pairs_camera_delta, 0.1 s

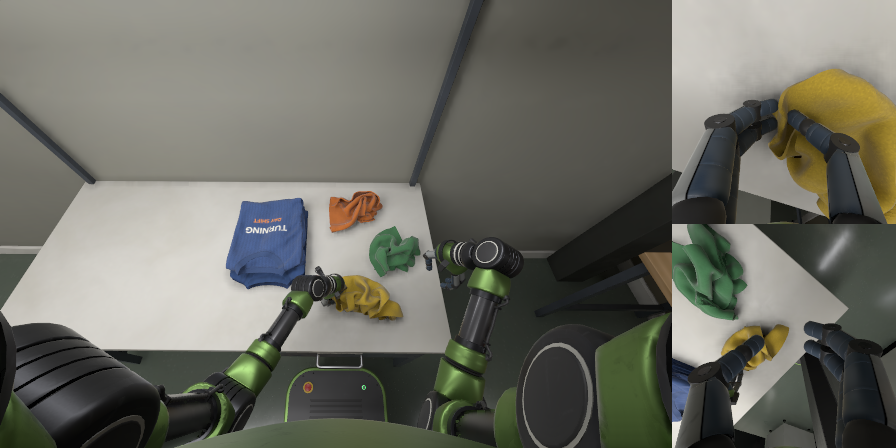R 299 148 802, 0 54 84, 64 64 -41, 44, tips 0 -31 145, 12 30 147, -12 30 147. L -8 263 992, 5 51 86, 85 -47 23, 8, tips 0 12 145, 12 -14 146, -12 -14 146. Base. Head 0 57. Camera 1795, 0 -54 -84

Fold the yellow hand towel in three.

R: position x=+0 y=+0 z=+0 thumb thumb_x=+0 thumb_y=+0 thumb_z=+0 index index_x=+0 index_y=+0 index_z=+0 middle middle_x=+0 middle_y=+0 middle_z=+0 | L: position x=+3 y=+0 z=+2 rotation rx=-0.2 ry=-0.1 rz=+0.1 grip=-8 thumb thumb_x=+0 thumb_y=-4 thumb_z=+0 index index_x=+0 index_y=+4 index_z=+0 middle middle_x=+0 middle_y=+4 middle_z=+0 | base forward=+0 left=+0 turn_left=+0.0
